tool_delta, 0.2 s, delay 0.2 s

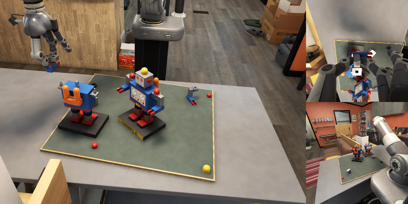R -362 451 830, 4 100 0, 18 -1 98, 14, tips 0 -20 175, 30 95 176, 0 17 178, -30 101 174. Base. Camera 752, 3 60 80, 100 -5 0

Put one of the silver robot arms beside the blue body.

R500492563502502512486t500515494i500500500m500477489r500506495
